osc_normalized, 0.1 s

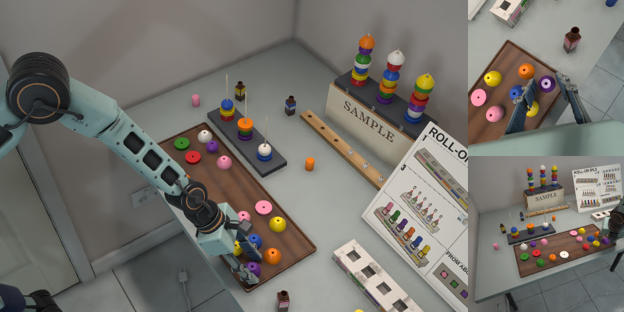R 586 -288 31, 34 -36 -87, -71 -70 1, 50. Camera 197 -749 1091, 39 53 -75, 80 -60 -1

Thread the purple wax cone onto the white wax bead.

[0.000, 0.000, 0.000, 0.000, 0.000, 0.000, 0.47]
